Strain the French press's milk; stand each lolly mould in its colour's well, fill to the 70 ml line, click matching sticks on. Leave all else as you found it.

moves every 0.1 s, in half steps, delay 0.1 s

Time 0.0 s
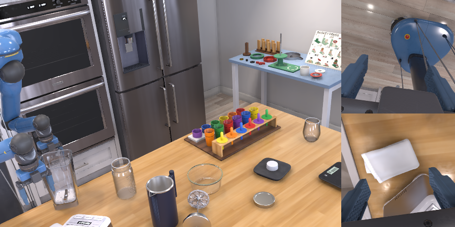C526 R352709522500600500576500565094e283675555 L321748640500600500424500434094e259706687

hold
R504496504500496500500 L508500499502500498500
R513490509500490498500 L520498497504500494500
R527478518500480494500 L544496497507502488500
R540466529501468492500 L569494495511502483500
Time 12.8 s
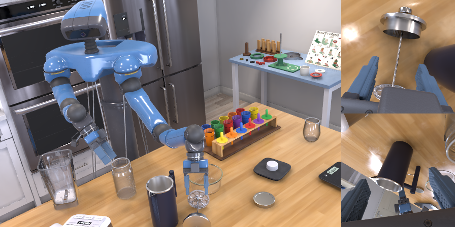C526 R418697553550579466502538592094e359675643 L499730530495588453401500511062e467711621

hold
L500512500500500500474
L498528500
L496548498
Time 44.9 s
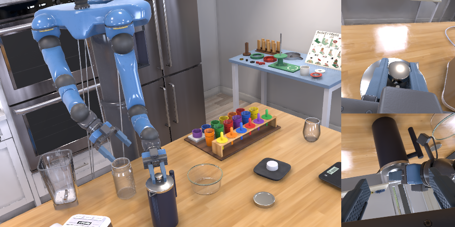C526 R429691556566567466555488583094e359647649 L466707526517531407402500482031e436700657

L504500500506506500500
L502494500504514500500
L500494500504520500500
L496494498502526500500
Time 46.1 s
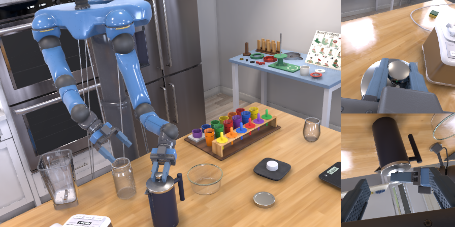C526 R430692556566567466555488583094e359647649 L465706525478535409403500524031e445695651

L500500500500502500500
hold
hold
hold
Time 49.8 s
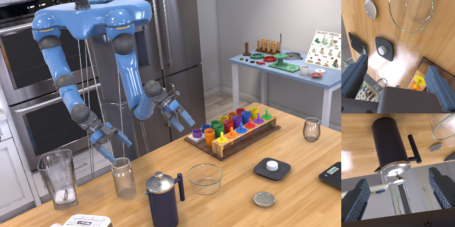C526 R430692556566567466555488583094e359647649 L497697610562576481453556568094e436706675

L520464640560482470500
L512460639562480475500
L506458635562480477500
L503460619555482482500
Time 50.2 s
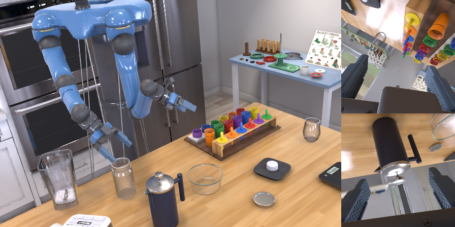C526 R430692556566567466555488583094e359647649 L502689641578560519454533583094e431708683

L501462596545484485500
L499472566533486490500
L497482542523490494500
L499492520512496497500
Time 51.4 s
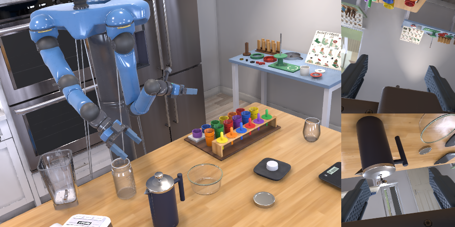C526 R443692563569567473547488588094e362647649 L504681678574536556438506578094e427709697

B496479559
B496482553
B497486542
B498492526
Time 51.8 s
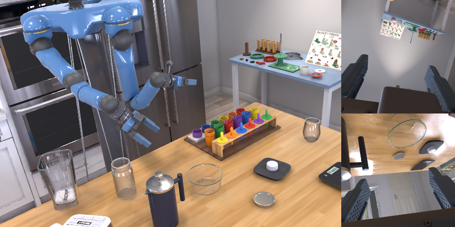C526 R463691583573567485530488595094e369647652 L503680707563537569425507565094e424709712

L502500496
hold
hold
hold
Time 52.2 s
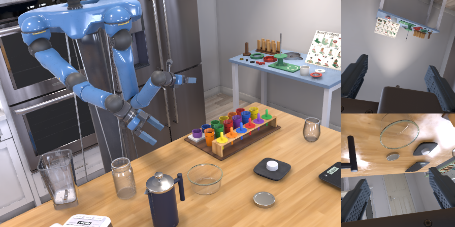C526 R466692584573567487528488595094e370647652 L503680709562536570423507564094e423709714

hold
hold
hold
hold
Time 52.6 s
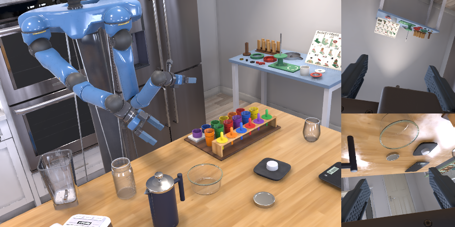C526 R465692584573567487528488595094e370647652 L503680709562536570423507564094e424709714

hold
L507510492500502502500
L513520483498506506500
L522534470495512512500
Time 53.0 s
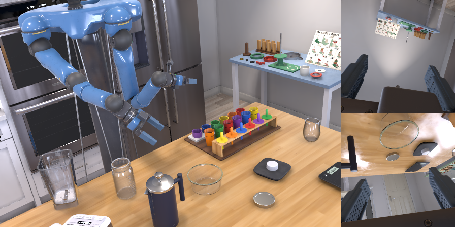C526 R466692584573567487528488595094e370647652 L504682708562537569424506565094e423709714

L533552458493516516474
L544570443491520519500
L549584427488524523500
L552592420486528527500
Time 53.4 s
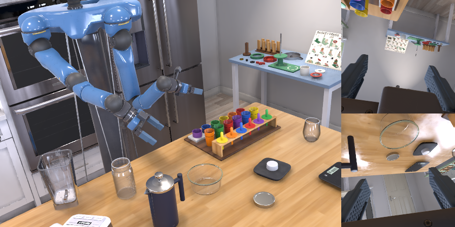C526 R465692584573567487528488595094e370647652 L513697695565551556434500576084e427708710

L552596418484530529500
L548596417484530527500
L544590421482528525500
L535576432482524523500
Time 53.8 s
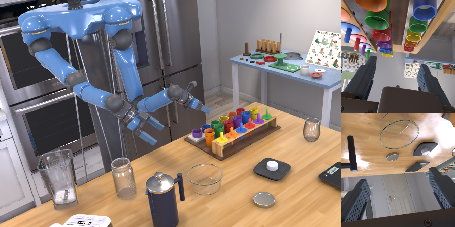C526 R466692584573567487528488595094e370647652 L524719677562570536452497588068e433707706

L526560444487520517500
L519542459489516511500
L512524477491510507500
L505510490496504504500
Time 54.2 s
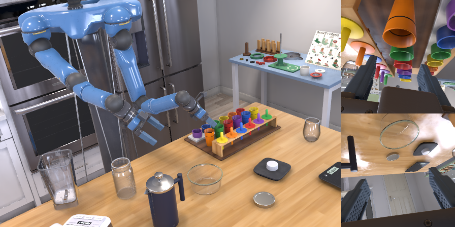C526 R466692584573567487528488595094e370647652 L528728668558578524462499592068e436707703

L500502496
hold
hold
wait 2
L498516502
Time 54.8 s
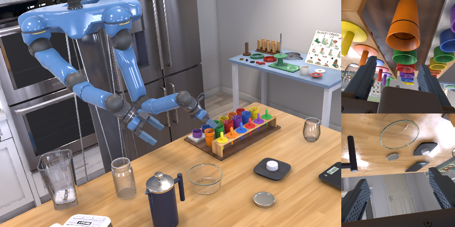C526 R466692584573567487528488595094e370647652 L528729667557579523463500593068e436706703

L498534502
L498550502
L498558502500502502500
L498546500
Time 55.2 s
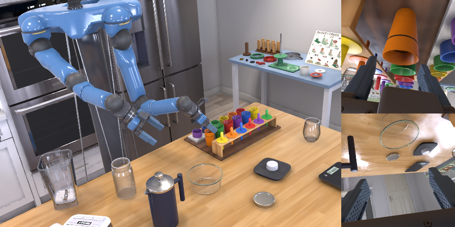C526 R466692584573567487528488595094e370647652 L528738668557579523463500593068e435707704

L498526500500500500500
L498512500
hold
hold
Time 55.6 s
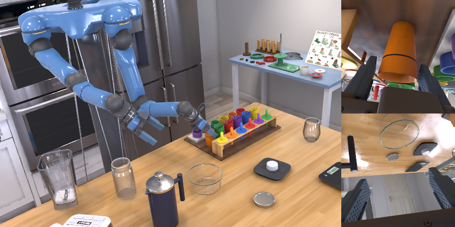C526 R466692584573567487528488595094e370647652 L528743668557579523463500593068e434707705

L500498500500500500476
hold
hold
hold
hold
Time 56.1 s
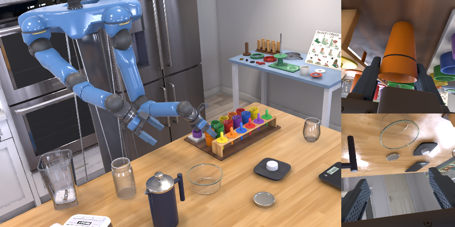C526 R466692584573567487528488595094e370647652 L528743668557579523463499593051e434707705

hold
hold
hold
L500498500500500500490
hold
hold
L500498500
hold
L500498502
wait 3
L500486500
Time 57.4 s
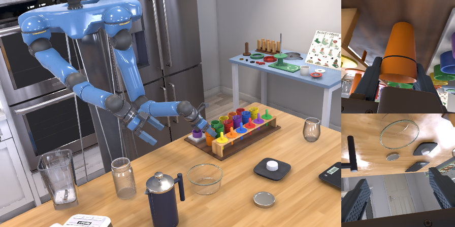C526 R466692584573567487528488595094e370647652 L528743668557579523463500593051e434707705

L500470500
L498448500
L498428500
L502420504
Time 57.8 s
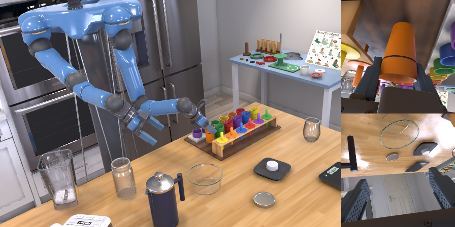C526 R466692584573567487528488595094e370647652 L528736668557579523463500593051e435707705

L507424513500500500500
L520442532
L534466555
L548488578
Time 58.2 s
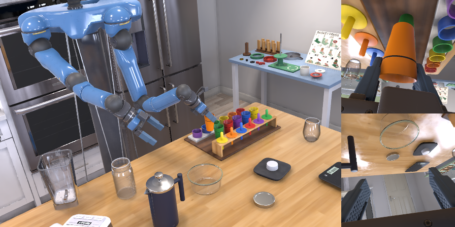C526 R465692584573567487528488595094e370647652 L531720672557579522464500593051e439706703

L557502592
L561508597
L561508597
L561508597500500498500
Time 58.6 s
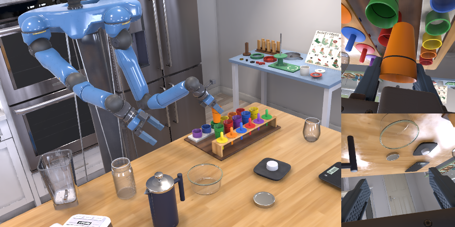C526 R466692584573567487528488595094e370647652 L542720690557579522464500593051e442706706

L559508597
L559508597
L559508595
L556510588
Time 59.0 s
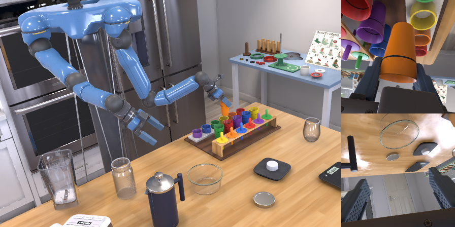C526 R466692584573567487528488595094e370647652 L556722711557579522464500593051e449704711

L548512578
L534512553
L518512527
L505508510
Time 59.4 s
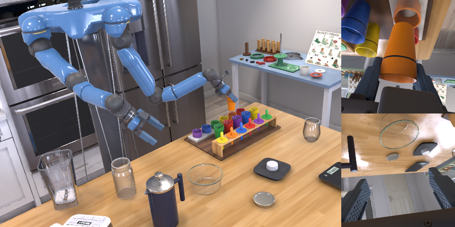C526 R466692584573567487528488595094e370647652 L567725728557579522464500593051e456702715

L500500502
hold
hold
hold
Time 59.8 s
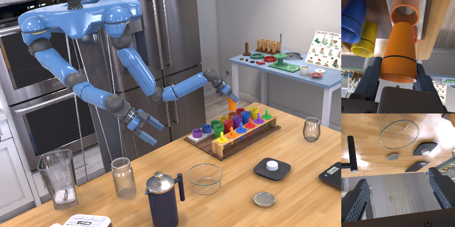C526 R466692584573567487528488595094e370647652 L567726729557579522464500593051e457701716

hold
L500500500
L500500500
L500500500
hold
